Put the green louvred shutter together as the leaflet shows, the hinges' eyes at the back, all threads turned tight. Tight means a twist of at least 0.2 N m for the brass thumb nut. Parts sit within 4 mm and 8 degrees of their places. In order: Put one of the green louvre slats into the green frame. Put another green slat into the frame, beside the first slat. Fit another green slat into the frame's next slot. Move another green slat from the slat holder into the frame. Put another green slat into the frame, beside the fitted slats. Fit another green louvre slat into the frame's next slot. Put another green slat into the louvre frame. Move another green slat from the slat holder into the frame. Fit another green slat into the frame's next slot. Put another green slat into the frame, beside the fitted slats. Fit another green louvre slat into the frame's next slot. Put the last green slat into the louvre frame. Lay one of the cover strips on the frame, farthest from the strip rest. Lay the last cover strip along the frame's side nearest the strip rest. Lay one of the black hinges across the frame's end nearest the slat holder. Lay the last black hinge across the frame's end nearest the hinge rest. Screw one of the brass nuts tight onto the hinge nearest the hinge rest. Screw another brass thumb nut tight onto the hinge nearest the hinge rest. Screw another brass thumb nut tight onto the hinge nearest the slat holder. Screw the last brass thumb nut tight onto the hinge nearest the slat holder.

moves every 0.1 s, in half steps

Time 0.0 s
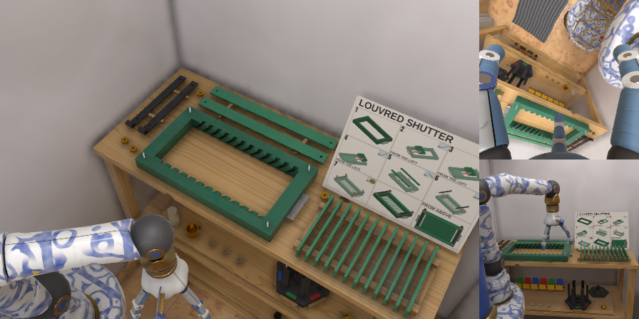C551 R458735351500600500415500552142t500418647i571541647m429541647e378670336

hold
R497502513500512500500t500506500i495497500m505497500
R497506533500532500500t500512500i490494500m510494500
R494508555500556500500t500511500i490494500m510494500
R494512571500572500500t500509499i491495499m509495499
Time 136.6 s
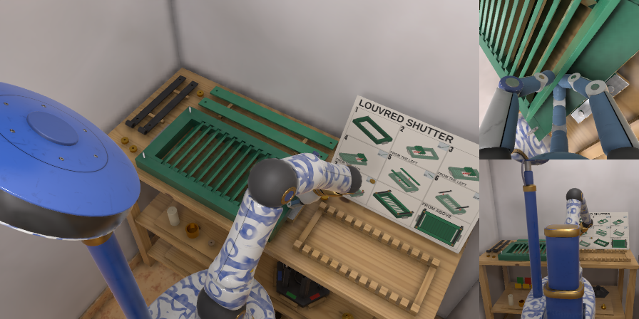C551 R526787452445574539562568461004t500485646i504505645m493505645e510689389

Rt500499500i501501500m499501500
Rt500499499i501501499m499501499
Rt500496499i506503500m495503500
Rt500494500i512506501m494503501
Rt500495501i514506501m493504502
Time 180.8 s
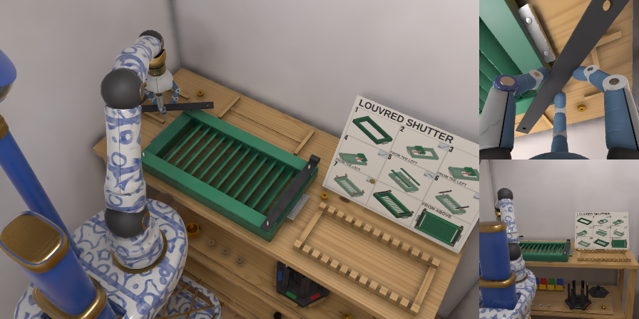C551 R433775532500600501504499600037t500477648i523515647m476516647e428686455

R514498475498566501500
R511496478500566500500
R511498481499566498500
R511498483499566498500
R508498485498566501500
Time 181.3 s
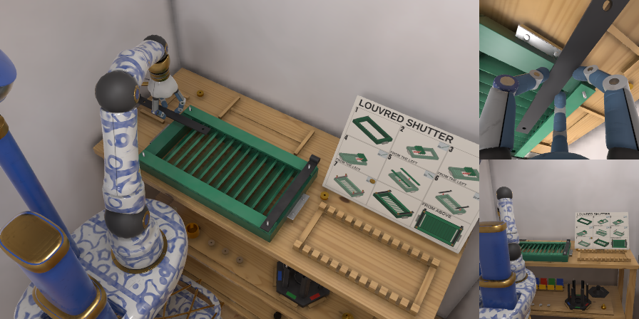C551 R436776527501600500560499580037t500477648i523515647m476516647e426684451

R508496485500568500500
R507496487500568500500
R505498488500566500500
R506498490500566500500
R505498488500566500500
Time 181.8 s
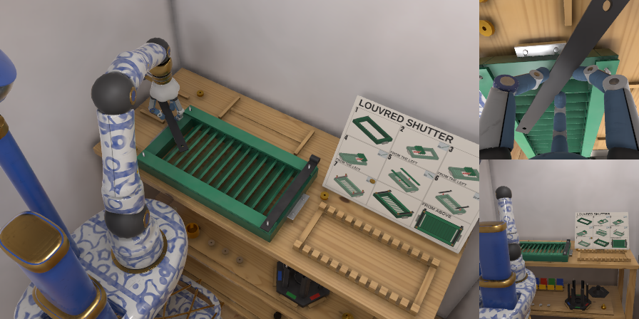C551 R438776524500600500595500530037t500477648i523515647m476516647e425683449

R505498488500566500500
R506498490500568500500
R504496491500568500500
R504496491500566500500
R504498491500562500500
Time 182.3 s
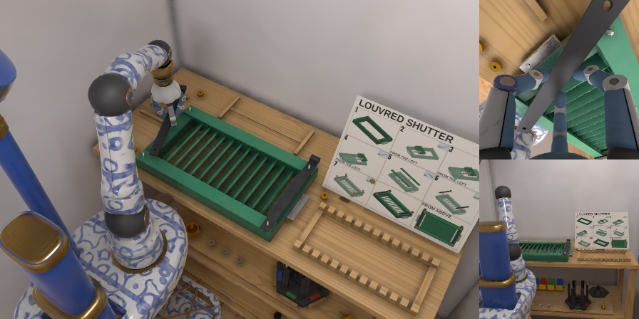C551 R439776521500600500595500469037t500477648i523515647m476516647e424683447

R504508494500552500500
R502514495500538500500
R501512497500520500500
hold
hold
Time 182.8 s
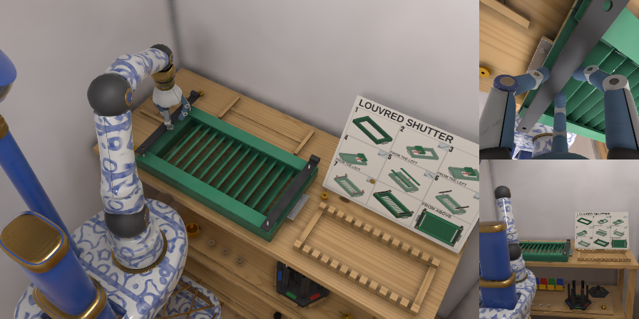C551 R440778520500600500582500443037t500477648i523515647m476516647e423683447

R500496500500500500500
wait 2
R498502496502500499500
R497504495504502498500
R498504496
R500506500
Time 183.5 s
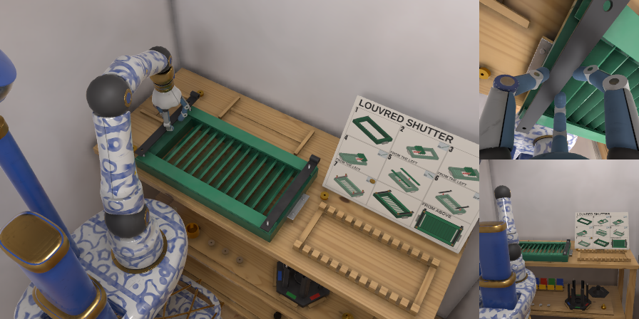C551 R439779520501600502581500442037t500477648i523515647m476516647e423682446

R500506500
R500504500
R502504499
R502504499
R500504500
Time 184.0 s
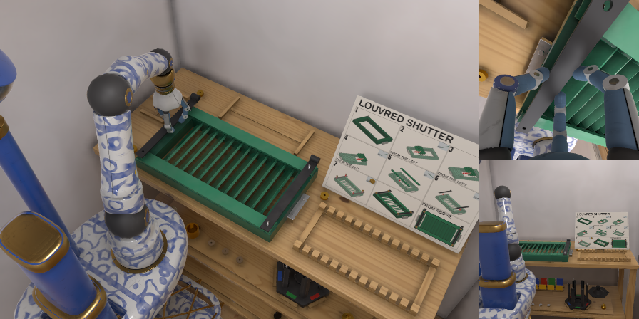C551 R440781520501600501581500442037t500477648i523515647m476516647e423683447

R499504498
R499504498
R500504500
R500506500
R500506500
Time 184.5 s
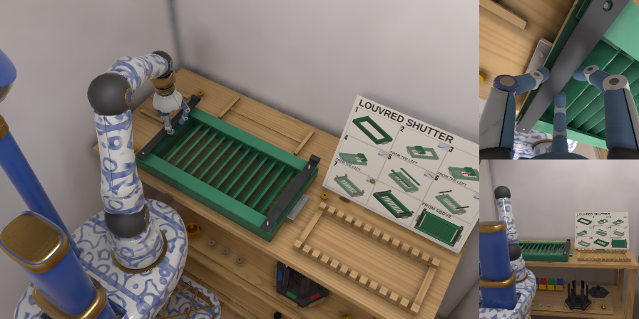C551 R440783520501600501581500442037t500477648i523515647m476516647e423683448

hold
hold
hold
R500508500496500502500
R500516500495500503500
R500512500
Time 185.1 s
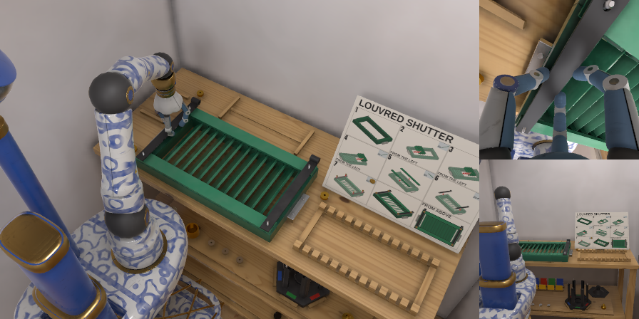C551 R439786520500600499581500442037t500477648i523515647m476516647e424684450

R500502500499500503500
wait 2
R502500499t500513495i495493498m505493498
Rt500504498i499497499m501497499
Rt500499500i501500500m499500500
R500500500t500499500i501500500m499501500
Rt500499500i502501500m498501500
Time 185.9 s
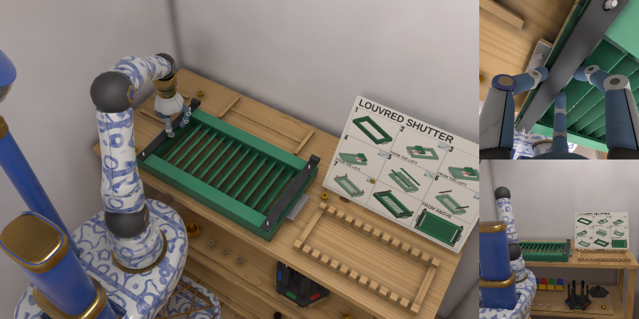C551 R440786519499600499581500442040t500475648i524516647m476516647e424684451

Rt500498500i503501500m497501500
Rt500494499i506502500m495502500
Rt500492499i507502500m494502500
Rt500494499i505501500m496500499
Ri501500499m500499499
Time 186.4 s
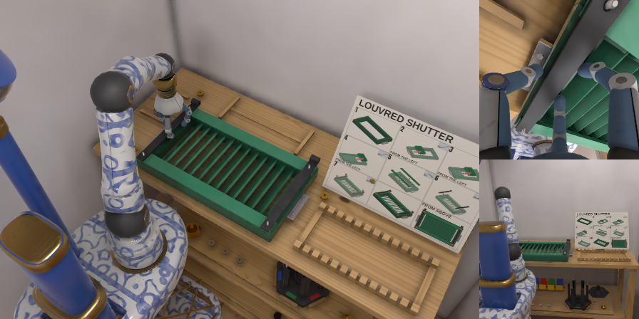C551 R439786520499600499581500442054t500466647i531518647m469518647e424684451

R502496499t500500499i498498500m502498500
R505482497t500501500
R508464494500498500500m501499500
R500448491499488498500
R487444493499472498500
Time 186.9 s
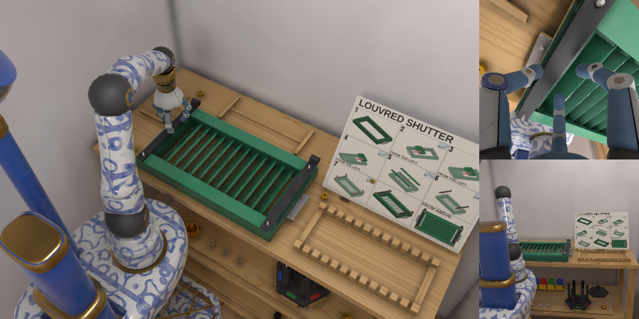C551 R440778518500600499585500447050t500467647i529517647m471517647e424683447

R469462491500444500500
R456486484500420500500
R450498481500406500500
R448500482500404500500
R448502482500404500500
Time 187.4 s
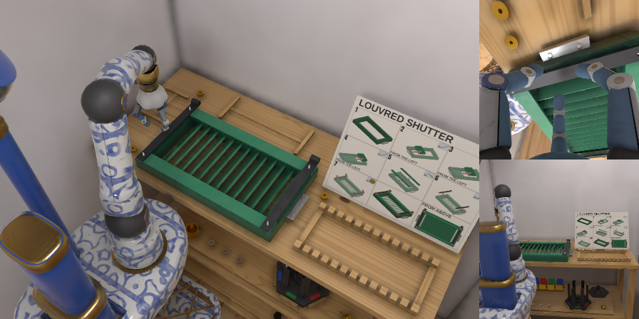C551 R428775514501600499598499520050t500467647i529517647m471517647e422681440

R448502482500404500500
R448500482498406501500
R449500483498406501500
R451500483499404503500
R450502481501404502500
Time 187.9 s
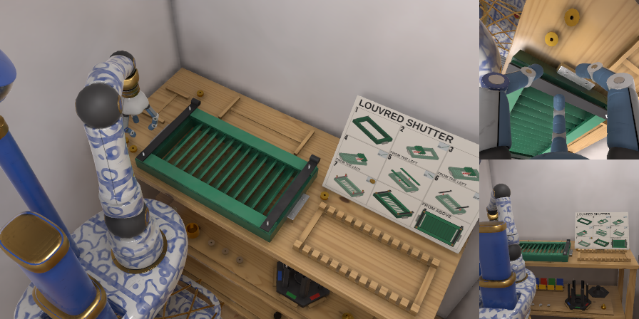C551 R414775510501600500546500589050t500467647i529517647m471517647e420679436

R451508483500408500500
R453520483498414501500
R470544490498444501500
R488562495501476502500
R496564497501494502500
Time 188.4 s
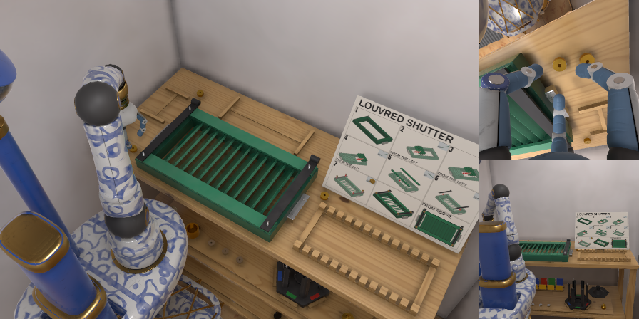C551 R406786507500600500497500600050t500467647i529517647m471517647e419680438

R499552498
R500530500500500500500
hold
hold
hold
R501512502t500505500i495497500m504497500
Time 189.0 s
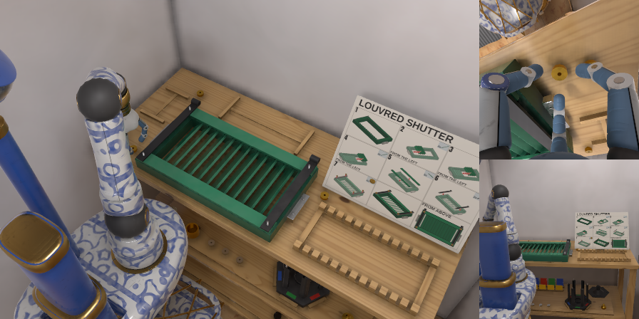C551 R406791507500600500496500600050t500467647i529517647m471517647e419681442

R501524502
R501528502t500505500i495497500m505497500
R502522499t500502500i498499500m502499500
R502512499t500505499i494497498m506497498
Rt500502500i498499500m502499500
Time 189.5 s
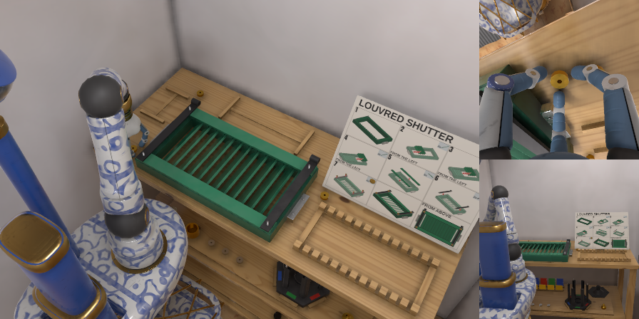C551 R406797507500600500496500600037t500474647i523513647m477513646e419682446

Rt500504498i494497498m505497498
Rt500500501i501500501m500500501
Rt500502501i499499501m501500501
Rt500503501i497498501m502499501
Rt500505500m504498500
Rt500502499i498499499m502499499
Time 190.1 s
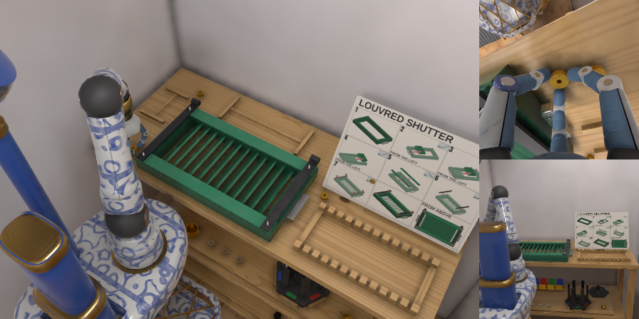C551 R406797507500600500496500600028t500479647i519511647m481511647e419682446

Rt500507497i491495496m509495496
Rt500510495i487493493m512493494
R500496500t500509496i489493494
R500474500t500511496i486492493m513492494
R500448500t500512495i486492493m513492493
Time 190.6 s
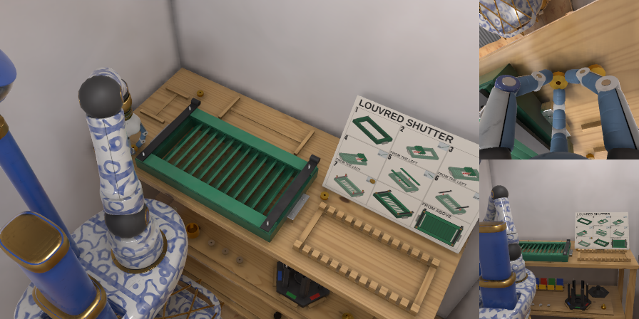C551 R406795507500600500496500600020t500482646i515509645m485509645e419682444

R500424500i486492492m514492493
R500414500500494500500i486491492
R504424494500466500500t500512494i485491492m514491492
R511446486497436499500t500513494m515491492
R515472481497416499500t500512494i486491492m514491492
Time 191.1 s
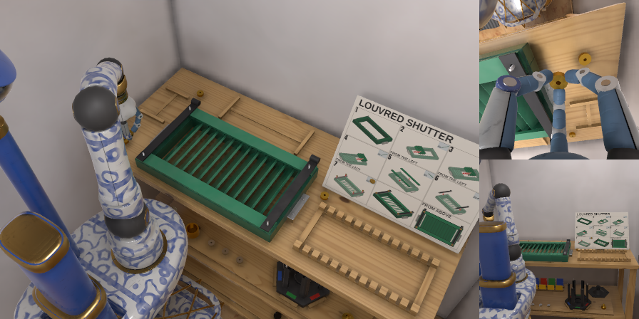C551 R407776506500600501473499596019t500482646i515509646m485509645e419679433

R515490481499404498500t500512495m513492493
R517500480500400500500t500511495i487492493
R516502478500400500500
R516500478499400498500m512492493
R516500478499400498500i488493493m511492494
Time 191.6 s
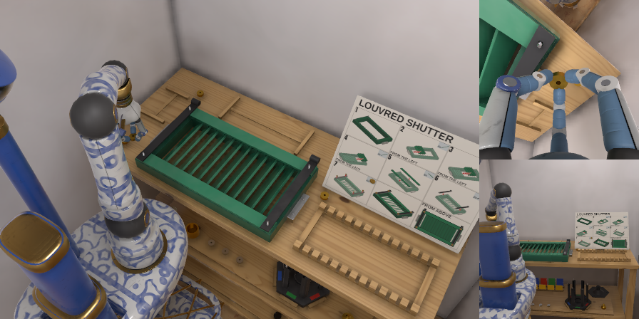C551 R411775500500600501408500539019t500482646i515509646m485509645e419678426

R516500478499400498500t500510495i488493494
R516500478499400498500m511493494
R516500478499400498500
R516500478499400498500
R517500480500400500500t500511495i487492493m512492493
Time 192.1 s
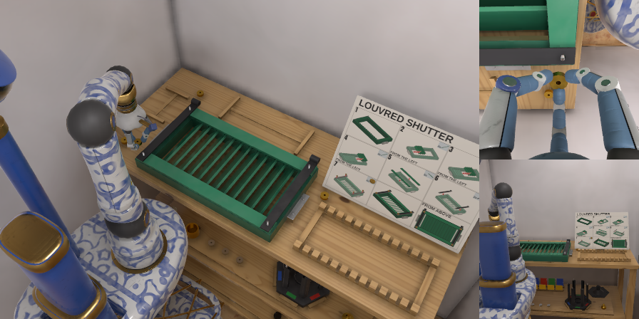C551 R415775495500600500413500451020t500482646i515509646m485509645e419678421

R516502478500404500500
R512512485499424498500
R508520489499448498500
R504514495500472500500
R503504496500490500500
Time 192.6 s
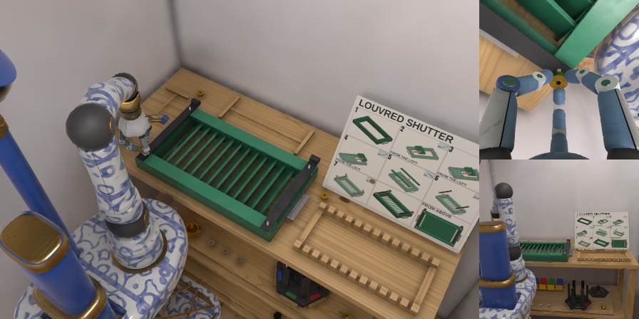C551 R418778491500600500456500410020t500482646i515509646m485509645e419678419

hold
R500500500
hold
R498504501
R498506501
R498508501
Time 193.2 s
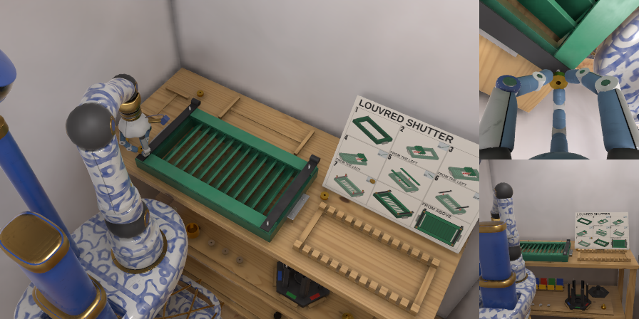C551 R418779491500600500456500410020t500482646i515509646m485509645e419678419

R500506500
R500506500
R500504500
R500506500
R500506500
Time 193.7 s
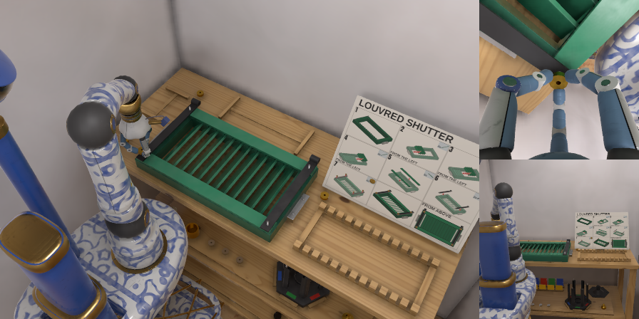C551 R418781491500600500456500410019t500482646i515509646m485509645e419678420

hold
hold
R500500500
Ri487491493
Rt500514494i485489491m515491492
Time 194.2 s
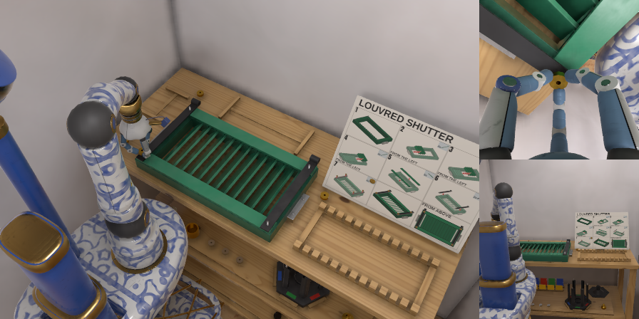C551 R418781491500600500456500410019t500482646i515508646m485509645e419678421

R500504500t500517492i481487488m518489489
R500508500m519488489
R500508500i481489488m518488489
R499506498500508500500t500516492i481489489m516489490
R500506500500548500500
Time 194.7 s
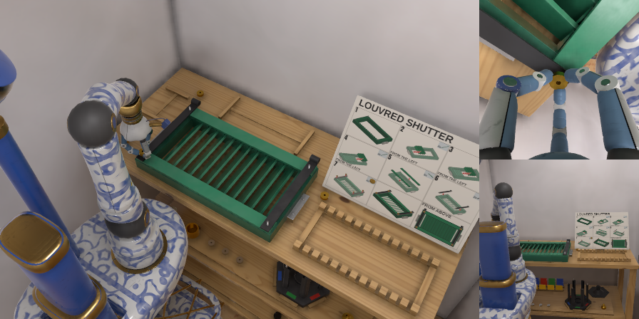C551 R418783491500600500451501413019t500482646i516508646m486509645e419678421

R500504500501594502500t500515492i482490489m514489491
R500504500501618502500
R500504500498624501500
R500504500498624501500t500517491i480489488m515487490
R500504500500624500500t500518490i479489487m517486488
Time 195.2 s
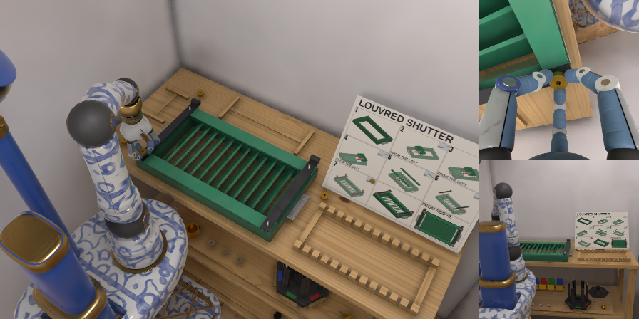C551 R418783491500600500400500500019t500482646i515508645m486509645e419678421

R499504498500624500500t500519490i478488486m518485488
R499504498499624503500
R499504498499624503500i478487486m519485487
R499504498500624500500
R501504497500624500500
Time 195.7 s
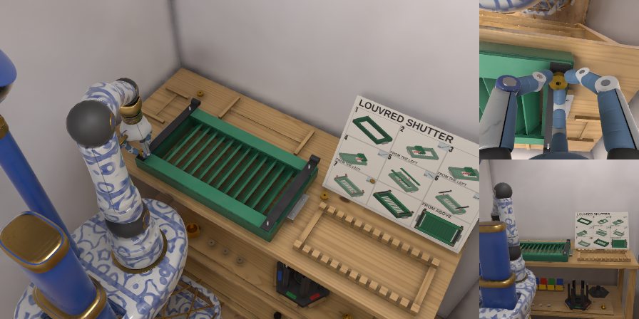C551 R418783491501600501457500590018t500483645i515508645m485509645e419678421

R501504497500624500500
R501504497499624503500
R499504498499624503500
R499504498500624500500
R499504498500624500500
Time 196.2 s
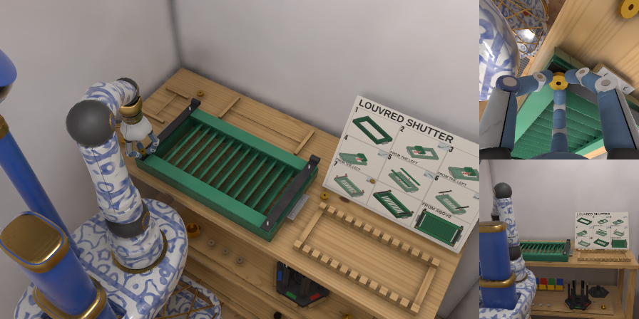C551 R418783491501600500562500578018t500483645i515509645m486509645e419678422

R498502496501624502500
R498502496501624502500
R498504496500624500500
R499504498500624500500
R499502498500624500500m517483488
